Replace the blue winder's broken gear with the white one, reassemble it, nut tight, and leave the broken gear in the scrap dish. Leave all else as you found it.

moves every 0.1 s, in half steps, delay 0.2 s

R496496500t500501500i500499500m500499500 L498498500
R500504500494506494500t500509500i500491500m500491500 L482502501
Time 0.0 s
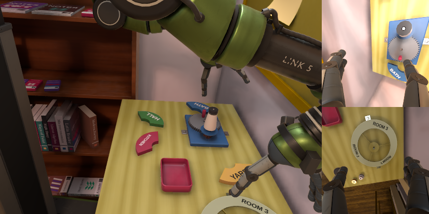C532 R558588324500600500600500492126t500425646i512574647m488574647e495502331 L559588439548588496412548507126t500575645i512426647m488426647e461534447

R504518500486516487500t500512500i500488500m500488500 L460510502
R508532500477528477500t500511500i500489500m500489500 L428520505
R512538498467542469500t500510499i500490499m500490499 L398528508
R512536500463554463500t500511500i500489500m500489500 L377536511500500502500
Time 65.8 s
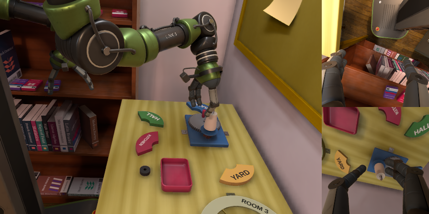C532 R538594413501600504450498587042t500470646i512529646m488529647e467535365 L419607451509600503405510470126t500575645i512426647m488426647e354517431

R543502536498414498500
R537512529500420498500
R525528519500444498500
R514542511502468498500
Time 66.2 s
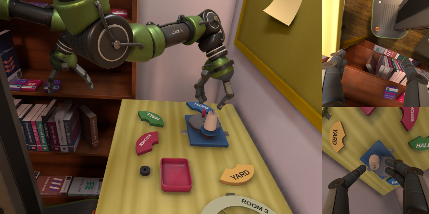C532 R546593419499600500416499554042t500470646i512529646m488529647e470533368 L419607451509600503405510470126t500575645i512426647m488426647e354517430

R506558504
R500568500
R498564498
R498550498
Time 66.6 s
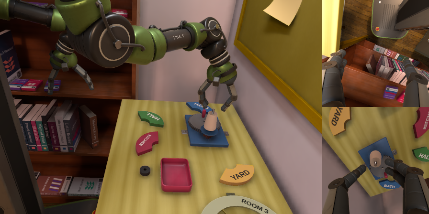C532 R549599422500600500405500531042t500470646i512529646m488529647e471533368 L419607451509600503405510470126t500575645i512426647m488426647e354517430

R498530498
hold
hold
hold
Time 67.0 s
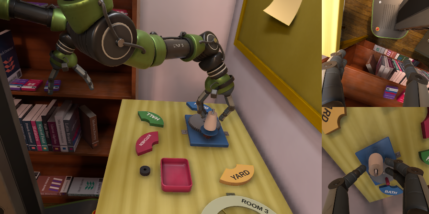C532 R549608422500600500405500531042t500470646i512530646m488529647e472532369 L419607451509600503405510470126t500575645i512426647m488426647e354517430

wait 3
R498498498
hold
hold
Rt500505500i500496500m500496500
Rm500495500
Rt500505500i500496500m500495500
Rt500505500i500496500m500495500
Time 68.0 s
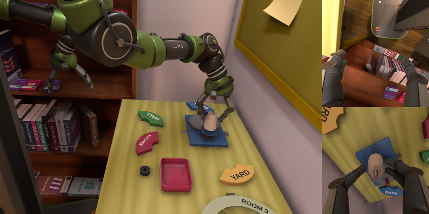C532 R549608422500600500405500531041t500471646i512529646m488529647e472532369 L419607451509600503405510470126t500575645i512426647m488426647e355517430

Rt500505500i500496500m500495500
Rt500505500i500496500m500495500
Rt500501500i500496500m500499500
Ri500499501m500501500
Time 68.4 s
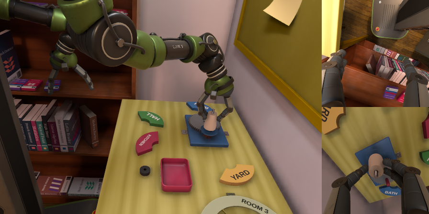C532 R549608422500600500405500531029t500477646i512524646m488523647e472532369 L419607451509600503405510470126t500575645i512426647m488426647e355517430

Rt500505498i500498499m500496499
Rt500510497i500496498m500493498
R498496498t500506498i500497499m500495499
R498478498t500507498i500497499m500495499
R498456500t500507498i500496499m500494499
R498426500t500508498i500495499m500493498
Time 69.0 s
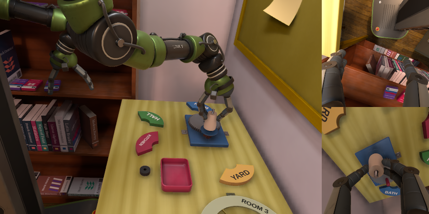C532 R549608422500600500405500531026t500479645i512522646m488522647e472532369 L419607451509600503405510470126t500575645i512426647m488426647e355517430

R498406498i500494499
R498396498
R494398498
R476416503t500509497i500494498m500492498
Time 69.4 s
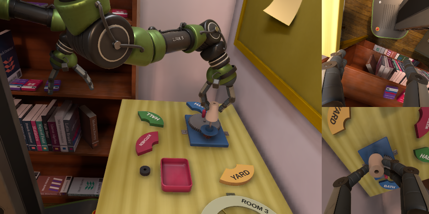C532 R549597422500600500405500531025t500480645i512522646m488522647e470533367 L419607451509600503405510470126t500575645i512426647m488426647e355517430

R448438506t500510497i500493498
R411466513t500511496i500492497m500491497
R383490515
R371524519
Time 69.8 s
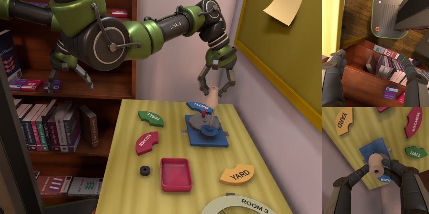C532 R545584423500600500405500531025t500480645i512522646m488522647e468534366 L419607451509600503405510470126t500575645i512426647m488426647e355517430

R377554517t500510497
R397586512
R422610509
R448626506
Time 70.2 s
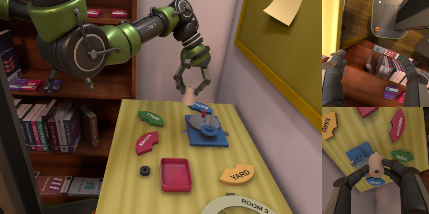C532 R525588426501600500405501531024t500480645i512522646m488522647e459537362 L419607451509600503405510470126t500575645i512426647m488426647e355517430

R466632505
R480626501
R486610499
R492584500
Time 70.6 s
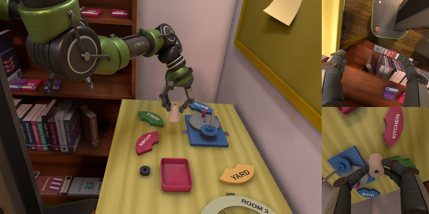C532 R517608427500600500405500531024t500480645i512522646m488521647e456538360 L419607451509600503405510470126t500575645i512426647m488426647e354517430

R496556498
R498532498
hold
hold
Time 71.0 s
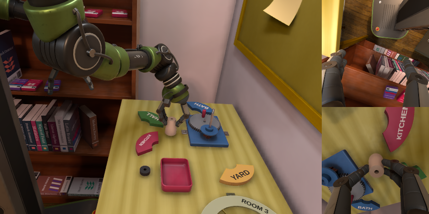C532 R516621427500600500405500531024t500480645i512522646m488521647e457537362 L419607451509600503405510470126t500575645i512426647m488426647e354517430

hold
hold
Rt500508498i500494499m500493498
Rt500503499i500498499m500498499
Rt500499500i500501500m500501500
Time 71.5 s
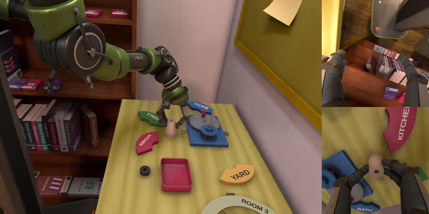C532 R516622427500600500405500531024t500480645i512522646m488521646e457537363 L419607451509600503405510470126t500575645i512426647m488426647e355517430

R500496500t500498500i500502500m500502500
R500474500t500497500i500503500m500503500
R500446498t500496500i500504500m500504500
R506412498t500495500i500505500m500504500
R514388495t500496500i500502500m500502500
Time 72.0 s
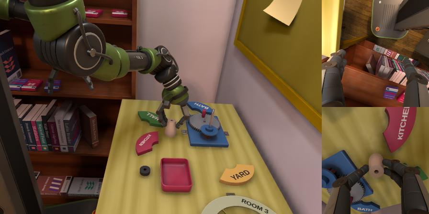C532 R516622427500600500405500531029t500477646i512524646m488524647e457537363 L419607451509600503405510470126t500575645i512426647m488426647e355517430

R536378491
R560384488
R593408484
R617436481
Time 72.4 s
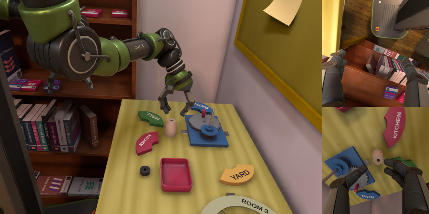C532 R518606427500600501405500531037t500473646i512528646m488527647e456538360 L419607451509600503405510470126t500575645i512426647m488426647e355517430

R631464479
R629486479
R605514480
R571538485
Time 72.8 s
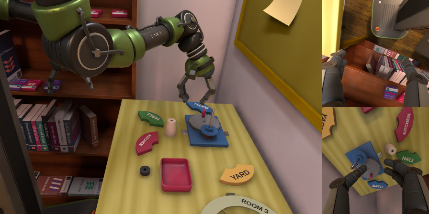C532 R534594424500600501405500531038t500472646i512528646m488527647e462536363 L419607451509600503405510470126t500575645i512426647m488426647e354517430

R538570491
R516590495
R504596498
R498586498
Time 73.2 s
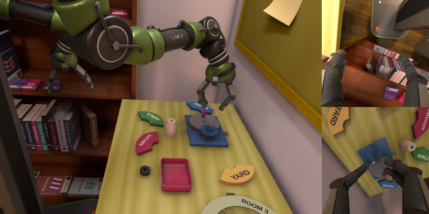C532 R549599422500600500405500531038t500472646i512528646m488527647e470533367 L419607451509600503405510470126t500575645i512426647m488426647e354517430

R496558498
hold
hold
R498502498500500500500
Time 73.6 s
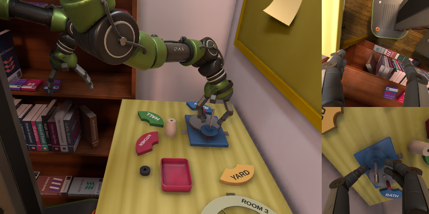C532 R549613422500600500405500531038t500472646i512528646m488527647e473532370 L419607451509600503405510470126t500575645i512426647m488426647e354517430

hold
hold
Rt500504500i500497500m500496500
R500502500t500505500i500496500m500495500
R500514500t500505500m500495500
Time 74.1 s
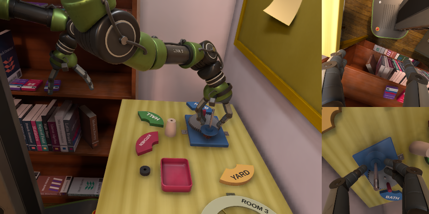C532 R549614422500600500405500531038t500472646i512528646m488527647e473532370 L419607451509600503405510470126t500575645i512426647m488426647e354517430

R500526500i500496500
R498530500t500503499i500499500
R498526500t500506498i500496499m500495499
R498518498t500499500i500498500m500499500
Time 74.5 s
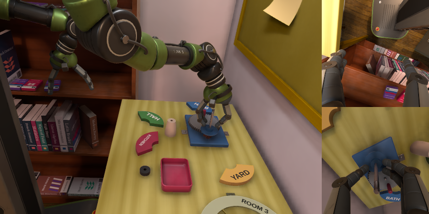C532 R549616422500600500405500531028t500477646i512524646m488522647e474531371 L419607451509600503405510470126t500575645i512426647m488426647e355517430

Rt500498501
Ri500500501
Rm500502501
Rt500497501m500503501
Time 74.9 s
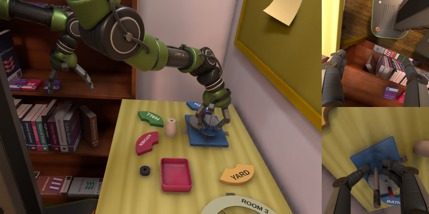C532 R549619422500600500405500531023t500479645i512521646m488519646e475530372 L419607451509600503405510470126t500575645i512426647m488426647e355517430

R498504498
Rt500503501i500497501m500497501
Rt500504500i500496500m500496500
Rt500505500i500495500m500495500
Rt500506500i500499500m500494500
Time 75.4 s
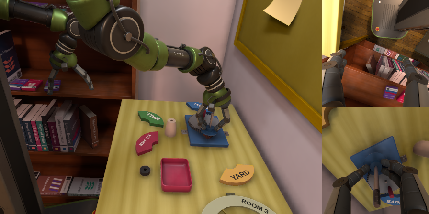C532 R549619422500600500405500531023t500479646i512520647m488519647e475530372 L419607451509600503405510470126t500575645i512426647m488426647e355517430

Rt500503499i500498499m500498499
Rt500505497i500495498m500496498
Rt500506497i500494498
Rm500495499
hold
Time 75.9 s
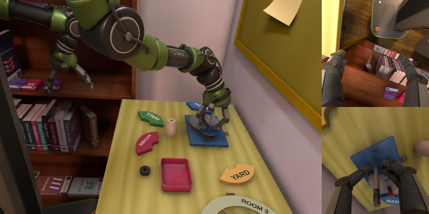C532 R549619422500600500405500531019t500482645i512519646m488517647e475530372 L419607451509600503405510470126t500575645i512426647m488426647e355517430

hold
R498500496
R498478496
R498450498
R498414498
R498388500
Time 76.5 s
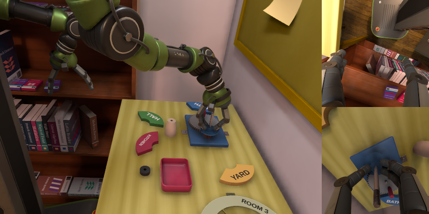C532 R549619422500600500405500531018t500482645i512518646m488517647e475531372 L419607451509600503405510470126t500575645i512426647m488426647e354517430

R498376498
R496378496
R495404476
R492432452
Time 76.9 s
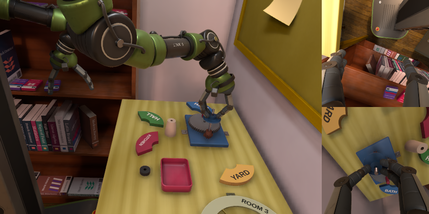C532 R549604422500600500405500531018t500482645i512518646m488517647e471533368 L419607451509600503405510470126t500575645i512426647m488426647e355517430

R489464416
R486492387
R485528381
R484562389
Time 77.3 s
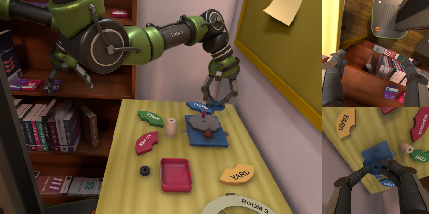C532 R549591416500600500405500531018t500482645i512518646m488517647e468535363 L419607451509600503405510470126t500575645i512426647m488426647e355517430

R487594413
R490614438
R494626460
R495630474
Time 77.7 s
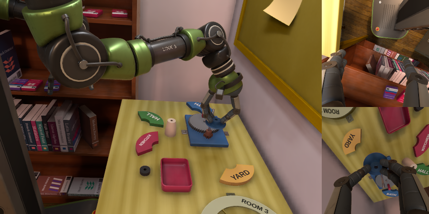C532 R546598398500600500405500531018t500482645i512518646m488517647e460538354 L419607451509600503405510470126t500575645i512426647m488426647e355517430

R495620484
R496604492
R496578496
R498554498
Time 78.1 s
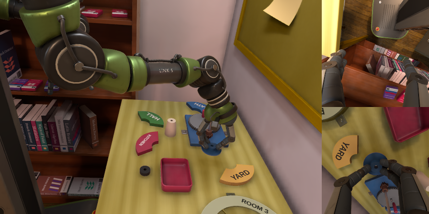C532 R546619393500600500405500531018t500482645i512518646m488517647e460538353 L419607451509600503405510470126t500575645i512426647m488426647e354517430

R498530500
hold
hold
hold
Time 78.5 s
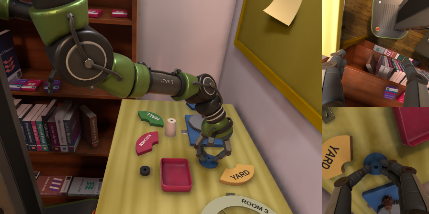C532 R546629393500600500405500531018t500482645i512518646m488517647e463537355 L419607451509600503405510470126t500575645i512426647m488426647e354517430

hold
Rt500504499i500496499m500496498
Rt500501500i500499500m500499500
Rt500499500i500501500m500501500
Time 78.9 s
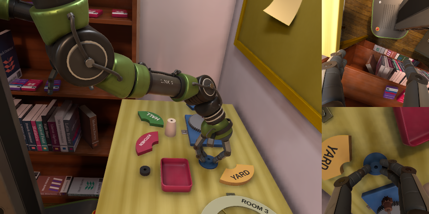C532 R546630393500600500405500531018t500482645i512518646m488516647e464537355 L419607451509600503405510470126t500575645i512426647m488426647e355517430

R500496498t500498500i500502500m500502500
R500478498t500497500i500504500m500504500
R500452500t500496500i500504500m500504500
R500416504t500497500m500505500
R500390508t500498500
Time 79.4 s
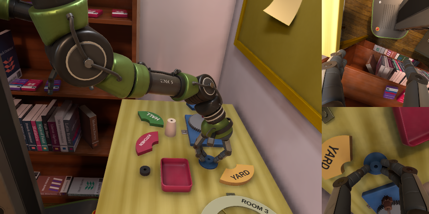C532 R546628393500600500405500531024t500479645i512521647m488519647e463537355 L419607451509600503405510470126t500575645i512426647m488426647e355517430

R499374516t500499500
R501370526t500499500
R504376548
R507390568
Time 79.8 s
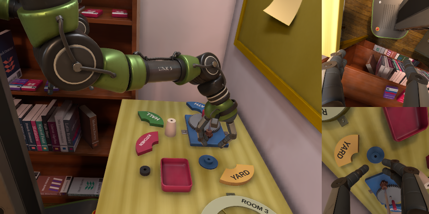C532 R546611394500600500405500531029t500476645i512523647m488523647e459538353 L419607451509600503405510470126t500575645i512426647m488426647e355517430

R512420595
R514450613
R514482613
R512506601
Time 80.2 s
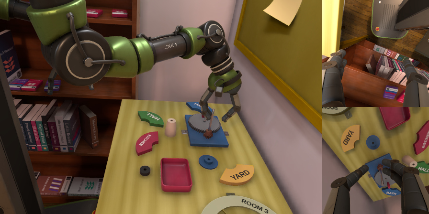C532 R547595405500600500405500531030t500476645i512523647m488523647e462537356 L419607451509600503405510470126t500575645i512426647m488426647e355517430

R507536568
R503562538
R499586514
R498600504
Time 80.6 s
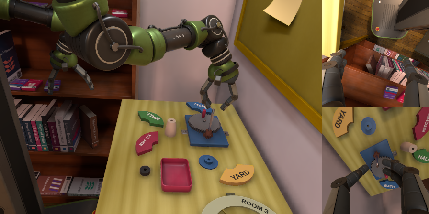C532 R549597420500600500405500531030t500476645i512523647m488523647e470534366 L419607451509600503405510470126t500575645i512426647m488426647e354517431

R498606500
R498602500
R498584498
R498562498
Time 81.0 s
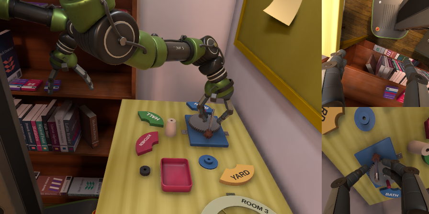C532 R549613422500600500405500531030t500476645i512523647m488523647e473532370 L419607451509600503405510470126t500575645i512426647m488426647e354517430

R498536498
R498518498
hold
hold
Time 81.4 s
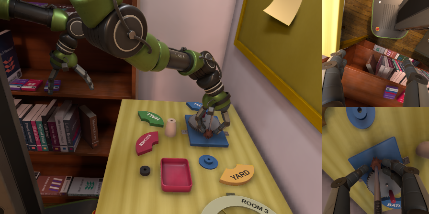C532 R549623422500600500405500531030t500476645i512523647m488523647e476530373 L419607451509600503405510470126t500575645i512426647m488426647e354517430

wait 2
Rt500505500i500495500m500495500
hold
Ri500495500m500495500
Rt500505500i500495500m500495500
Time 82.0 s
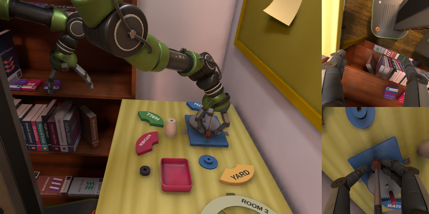C532 R549623422500600500405500531029t500477645i512522647m488523647e477529373 L419607451509600503405510470126t500575645i512426647m488426647e355517430

Ri500495500m500495500
Rt500505500i500495500m500495500
Rt500505500i500495500m500495500
Rt500502500i500495500m500495500
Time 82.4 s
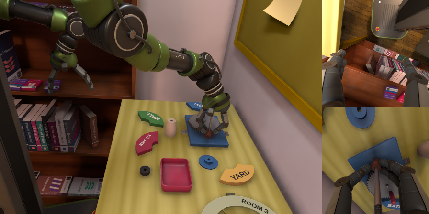C532 R549623422500600500405500531016t500483645i512516647m488516647e477529373 L419607451509600503405510470126t500575645i512426647m488426647e355517430

Ri500498499m500498499
Rt500506498i500496498m500496498
Rt500510496i500493497m500493497
Rt500511495i500492497m500492497
R500494500t500511496i500491497m500491497
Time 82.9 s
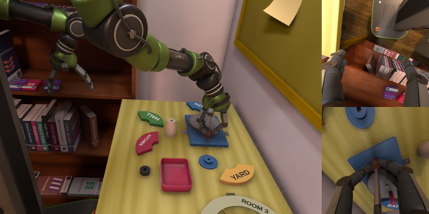C532 R549623422500600500405500531011t500485646i512513647m488513647e477529373 L419607451509600503405510470126t500575645i512426647m488426647e355517430

R498478500t500510496
R498454498
R498426498
R498404498
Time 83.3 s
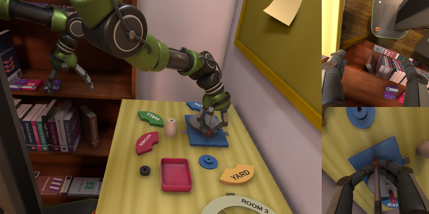C532 R549622422500600500405500531009t500486645i512513647m488513647e476530373 L419607451509600503405510470126t500575645i512426647m488426647e355517430

R498390498
R498384498
R498386498
R496394496
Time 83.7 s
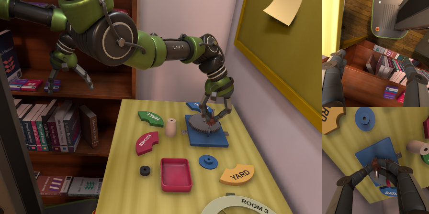C532 R549607422500600500405500531009t500486645i512513647m488513647e472532369 L419607451509600503405510470126t500575645i512426647m488426647e355517430

R489414484500498500500
R479436467500496500500
R460462438500490500500
R443482414498484500500
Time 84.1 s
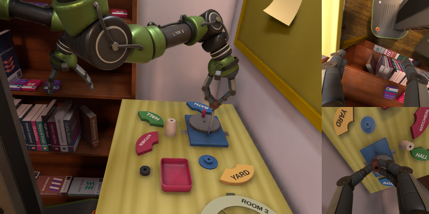C532 R549591421500600500405500531009t500486645i512513647m488513647e470534367 L419607451509600503405510470126t500575645i512426647m488426647e355517430

R432496395498480500500
R428504389500478500500
R426512387500476500500
R428518391500474500500
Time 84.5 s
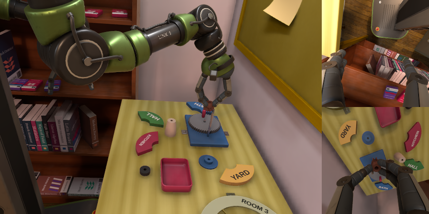C532 R540588408500600500403500523009t500486645i512513647m488513647e460538357 L419607451509600503405510470126t500575645i512426647m488426647e355517430

R430530395500472500500
R434540399500474500500
R440554408500480500500
R447568418
